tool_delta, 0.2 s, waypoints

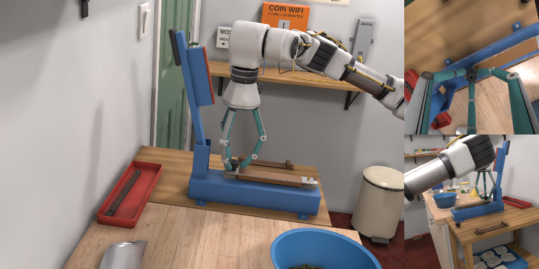R 111 449 911, 0 100 0, 44 0 -90, 28, tips 0 -21 200, 18 10 199, -18 10 200. Camera 545, 3 39 92, 100 -8 0

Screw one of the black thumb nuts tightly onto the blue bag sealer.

R499499500500500423497t500503500i498499500m502498500
